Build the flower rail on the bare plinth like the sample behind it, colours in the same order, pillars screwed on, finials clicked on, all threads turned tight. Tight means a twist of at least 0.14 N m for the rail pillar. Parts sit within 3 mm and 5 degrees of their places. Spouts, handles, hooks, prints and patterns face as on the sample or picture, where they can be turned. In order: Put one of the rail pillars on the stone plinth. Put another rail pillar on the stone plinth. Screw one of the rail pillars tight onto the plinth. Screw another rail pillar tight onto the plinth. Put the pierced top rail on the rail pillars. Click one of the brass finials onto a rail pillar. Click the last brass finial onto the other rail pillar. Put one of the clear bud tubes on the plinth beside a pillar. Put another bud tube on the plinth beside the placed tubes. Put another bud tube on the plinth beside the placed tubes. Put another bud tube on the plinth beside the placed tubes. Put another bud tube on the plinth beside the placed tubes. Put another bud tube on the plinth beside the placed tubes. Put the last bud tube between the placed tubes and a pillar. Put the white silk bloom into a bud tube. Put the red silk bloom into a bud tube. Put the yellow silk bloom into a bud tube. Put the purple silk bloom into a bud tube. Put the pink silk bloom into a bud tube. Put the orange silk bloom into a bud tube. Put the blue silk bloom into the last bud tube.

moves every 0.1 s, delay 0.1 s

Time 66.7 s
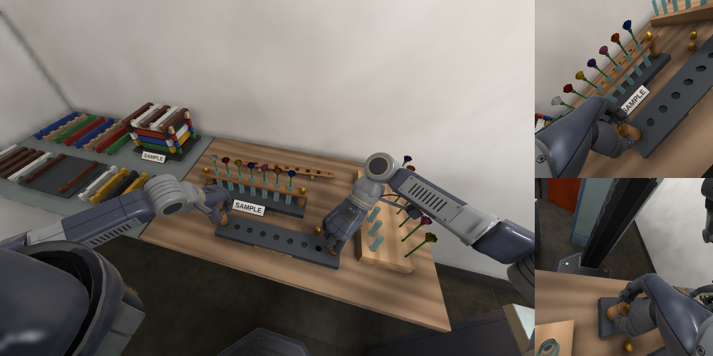C547 R552634315500600500415500448018t515529624i524561626m506563625r490540562l479539556e616578268 L468634340499600500438499421018t516470625i524437626m506436626r490460562l479461556e386575276

R500499499500545500500t502508498i499495498m500495498r500500497l500501498 L500499500500538500500t500490497i499507498m500505498l500500498
R500499499501543500500l500501498e517505463 L500499500500538499500r500499497l500500498
R501499500501543500500t503509498r500501498l500501498 L500499499500538499500l500499498
R501499499500543500500r500501498l500501498e513496470 L500499499501539499500i499506498r500499497l500499498
R501500499500543500500t502508498i498494498 L500499499501541499500
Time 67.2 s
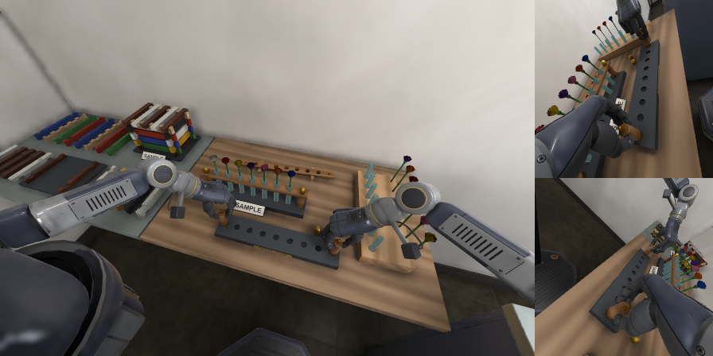C547 R552634315500600500402500520018t515530624i525562625m507564625r490540559l479540553e624581251 L468634340500600499404499474018t515470624i524437626m506436625r490459558l479460553e387572282

R501500499500543500500r499501498l500501499e504503480 L500499499500542500500t500493498i499505498m500503499r500499499l500499499
R501499499500542500500 L501499499500542500500l500499500
R501500499500541500500 L501499499500543500500i499505499l500500501e524495538
R501500499500542500500r500502499e488529499 L500499499500544500500t500491498m500504499
R501499499500545500500 L500499499501545501500t500490498
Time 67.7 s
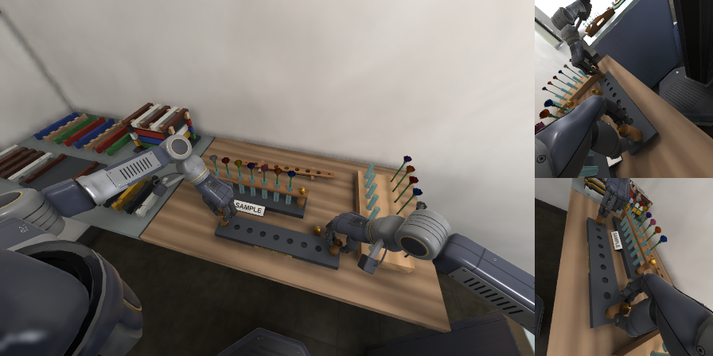C547 R552634315500600499452501588018t516530624i524562625m507564625r490542556l478542551e624588242 L468634340501600500418501557018t515470624i524437626m506436625r490458557l478459552e400573303

R501499499501549499500 L500499499501546501500l501500500
R501499499501551499500e468534531 L500499498500546500500t500492498e532490531
R501499499500550499500 L500499498500545500500
R501499499500536499500 L500499499500532500500
R501498498500516499500 L501499499500514500500m500503499
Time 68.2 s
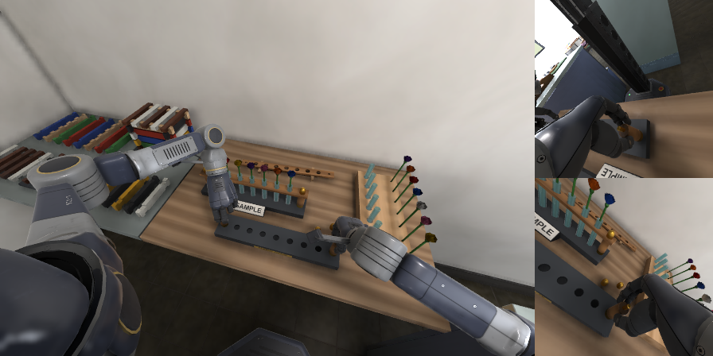C547 R551634315500600500537500593018t516530624i524562625m507563625r490543556l478542551e607605255 L468634339500600500487500599018t515470625i524438626m506437626r490458557l479459552e414570316

Lr500500501
L500498498
R502499498500499500500i499494499 L500499498500499501500t500493499i499504499
R502499499500484500500t500503499i500498499m500498499 L500499498500486501500t500497499i500502499m500501499e493501495
R501499499500464500500t500499500i500501500m500501500e531478474 L500499498500468500500t501500500i500499500m500499500r500500499
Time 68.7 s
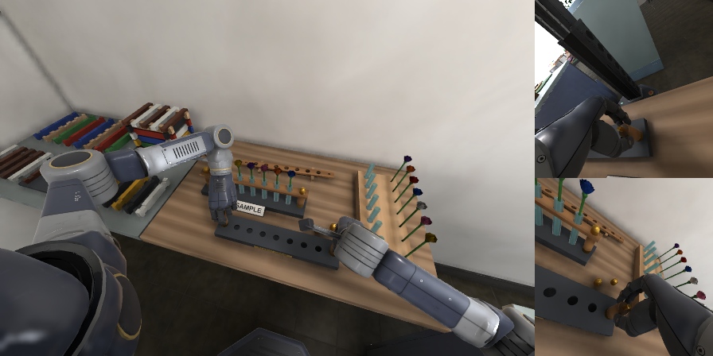C547 R552634315500600500541500591018t517530624i524562626m507563625r490543556l478542551e609604254 L468634339500600500490500600019t515470625i524438626m506436626r490458558l479459552e414570316

R501499498500452500500t499499500i500502500m500502500 L500499499501457500500t501501500i500498500m500498500
R501500498500449500500t499498500i500503500m500504500 L501499499500454500500t501503500i500496500m500497500e471510472
R500500498500451501500t499498500 L501500499500454499500t501503500i500496500m500496500
R500499498500453501500t500499500 L500500499500454500500t500503500m500497500e471506465
R501499499500456501500 L499499499500455500500t500501500i500498500m500499500r500501502l500501502
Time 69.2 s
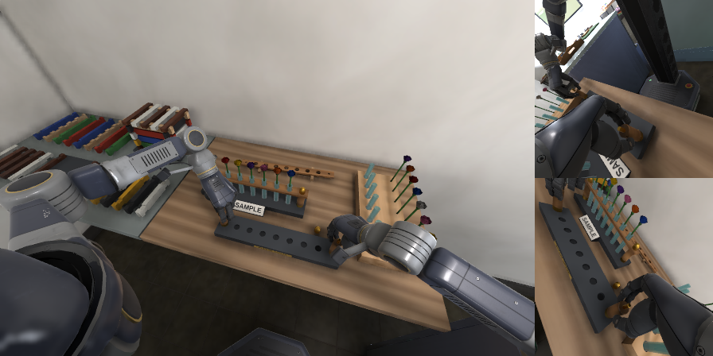C547 R552634315501600499458501591025t516527624i524566626m507567625r490543556l478542551e625585243 L468634340500600500421500561026t515474625i524433626m506432626r490458557l479459552e398574300

R502499500500458501500 L499499499500457500500r500500504
R501498500501459502500 L500500499500459500500t500499500i499500500m500501500r500501503l500501505e481501467
R500498500501459502500 L501499499500460500500r500503504l500501504
R500499500500458501500i499501500 L500499499501461500500r500502504l500500503e486491474
R500500499500458500500r500499502l500499501 L500500499501462500500l500500502
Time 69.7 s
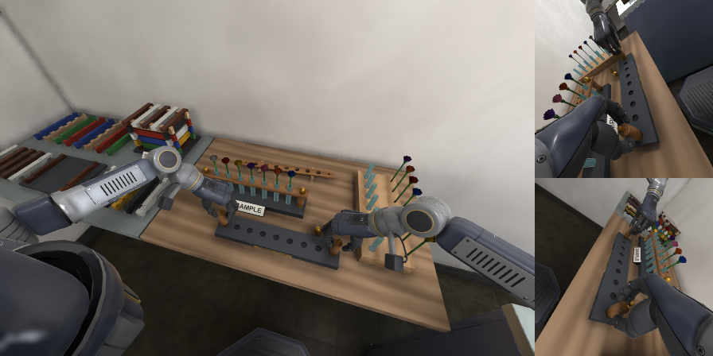C547 R552634315500600500409501542025t516527624i524566626m507567625r490543556l478542551e626578248 L468634340499600500400499494027t515474625i524432626m506432626r491460561l478460557e389575286

R500499499500458500500t499500500r500498504l501498503 L500500499500463500500l500500502
R500499499500456500500r500499503l501498505 L501499498500463499500r500499502e497511483
R500500500500454500500i500499500r500498506l501498505 L500499498500462499500t500498500i500502500m500502500e502528483
R500500500500452500500t499505500i500494500m500496500r500499507l500499506 L500499499500460500500t500494500i500506500m500506500
R500500499500451500500l500500504e472489541 L500499500500460501500t500494500i500506500
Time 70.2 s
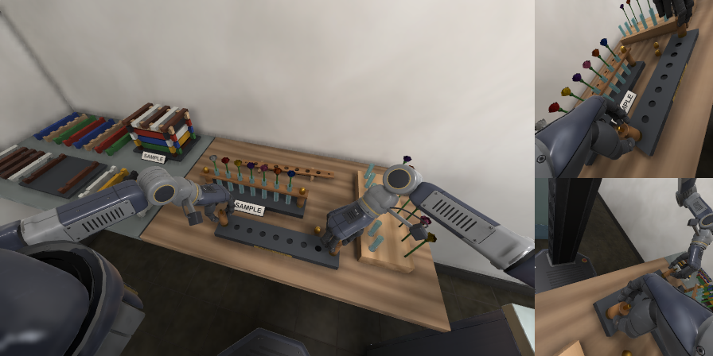C547 R552634315500600500411500454025t516527624i523566626m507567625r490541562l479539557e615577270 L468634339500600499433500426024t515473625i523434626m506433626r491460566l478461559e387580275

R500499499500463500500t500505500i500494500m500496500r500500503 L500499501501470500500t500494499i500507499m500501499
R500499499500482500500t500501499i500498499m499500500 L499499501501485500500t500497499i500502499m500504498
Rt500506498i500496498m500498499r500500499l500500499 L499499500500495501500t501492498i499503499m500505498r499500499l501500499
Rt500510497i499495498m500496498r500500497l501500497 L499499500500498501500t501491498i499503499r500500497l501500497
R500500499500513500500t500509498i499496499m500497499 L499499500500510500500t501490497m499505498r500500497
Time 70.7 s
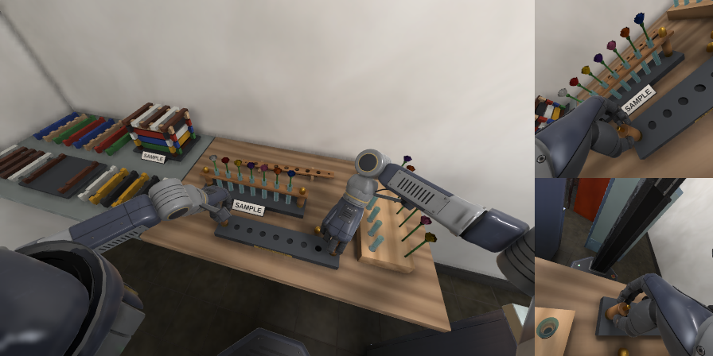C547 R552634315500600500439500420019t516529624i524562625m506564625r490540565l478539559e609575278 L468634340500600500464500407019t515470625i524437626m507436626r490460565l479460559e390587275

R500500499500533500500t500507498i499497499m500498499r500500497l501501497e520506475 L499500499500527500500t500489497i499505499m499505498r500500497
R500499499501546500500r500500497 L499500499500537500500r500500497l500500498
R500499499501548500500r500500497l500500498e525509459 L499499499500539500500i499505498r500500497l500500498e493467509
R500499499500547500500t501506499r500500497l500500498 L499499500500539500500r500500497l501499498
R500499499500544500500e518504463 L499499501501539499500m500506498r500500497l501499498
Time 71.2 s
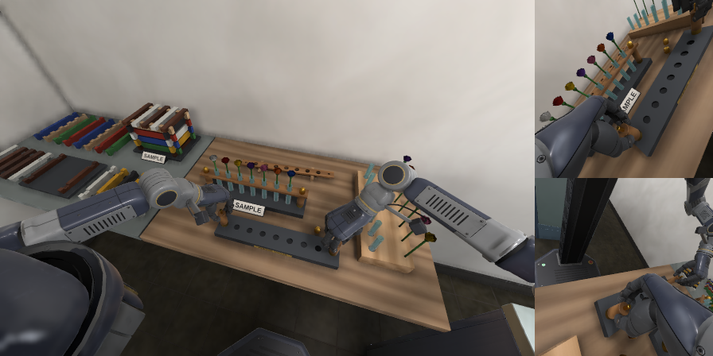C547 R552634315500600500403500476018t515530624i524562625m506565625r490540561l479540555e620579260 L467634339499600499421499439017t517469625i524437626m506436625r490460560l479460555e386573278

R500499500500543500500 L499499500501539499500
R501499500501543500500t502506499i499496499m500497499r500501499l500501499e513495470 L500498500500540499500t498490497r500499498l500500498
R501499500501543500500m500496499 L500498500500541499500
R501500499500542500500t502507498i499495499r500501498l500501499e504507478 L501499500500542499500
R500500499500542500500l500501498e495531479 L501498500500542499500t498491497r499499499l500499499
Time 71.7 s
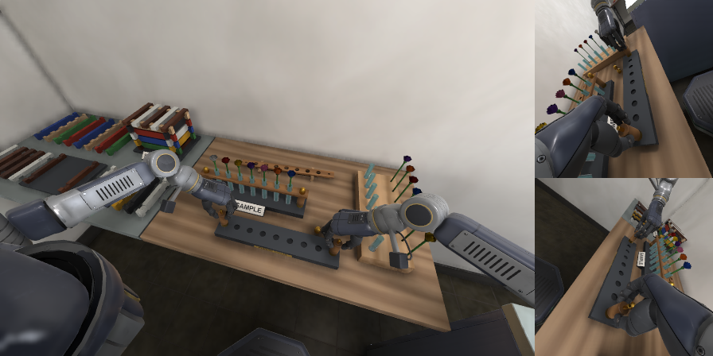C547 R552634315501600500416501554018t515530624i524563625m507565625r490541559l478541553e627579245 L468634340500600500400500509017t516469624i524437625m506436626r491459557l479460552e392576290

R501500499500543500500t501508498r499501498e489538485 L501498500500543500500
R501500499500544500500 L501499500500545500500
R501499500500546500500m500496498r500501499 L501498500500546500500m500505499r500498499e530492538
R501499500501548499500i499494498r500501499 L501498499500546500500
R501499500501550499500 L501498499500547500500e532488532
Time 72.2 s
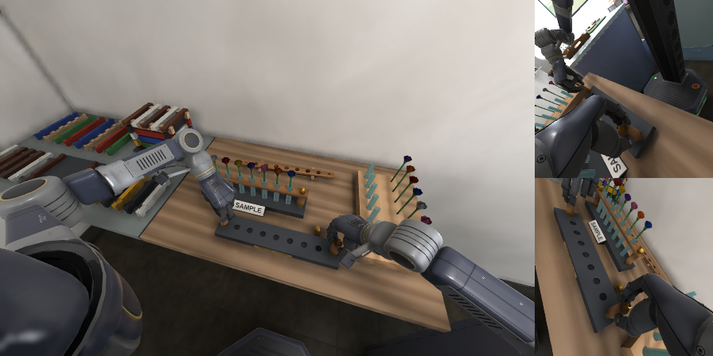C547 R552634315499600499483501598018t515531624i524562626m507564625r490542556l478542551e617599244 L467634340500600500440500580018t516469624i524438625m506436626r490457556l478459551e406573309

R502499499500551500500e466524538 L502498499500547500500t497491497
R502499499500525500500t501504499i499498499m500498499 L502498499501522500500t499495499i500502500m500502499
R502499499500484499500t500501500i500501500m500501500 L501498498501485501500t500499500i500499500m500499500
R502499498500458499500t500499500i500502500m500502500e533472473 L501498498501461501500t500501500i500498500m500498500e477507480
R501499498501450500500t499498499i500503500m500504500 L502499498500454500500t500503500i500497500m500498500
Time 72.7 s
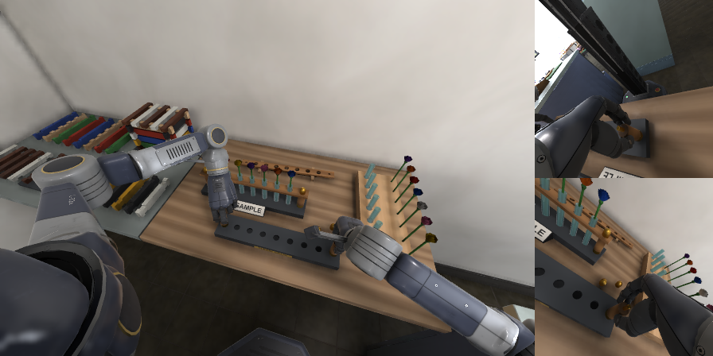C547 R552634315500600499513501599020t516529625i524563625m507565625r490543556l478542551e616599247 L468634339500600500464500593020t516471625i524437625m506435626r490457556l478459551e408572311

R501500498500450500500i500502500m500503500 L501500499500454500500i500497500m500497500e471508469
R501500499500453500500t500498500m500501500 L500500499500454500500t501502500
R501499500500456501500m500499500 L499499499500455500500e474506464
R501499500500458502500 L499499499500456499500r500502502l500501501
R501498500501458502500i500501500r500499502l500499501 L500500499500458499500t499500500i500499500m500500499r500501504l500501503e480501466
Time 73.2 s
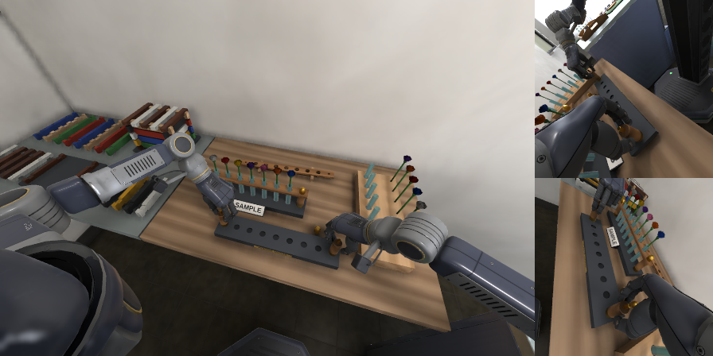C547 R552634315501600499433502574025t515526624i524566625m507567624r490543556l478542551e626580244 L468634340499600500406500534026t516474625i524434625m506432626r490457556l478459551e393576292

R501498500501458501500 L500500499500460500500r500503504l501503504
R501499500500457501500l500500501 L500499499501460500500r500501506l501501505
R500499500500456501500r500500502l501500502 L500499499501460500500r500500504l500500503e488488477
R499499499500456500500 L500499499500460500500r500500504l500500503e492491483
R500500499501455500500r500500502 L501499498499461500500e498514483
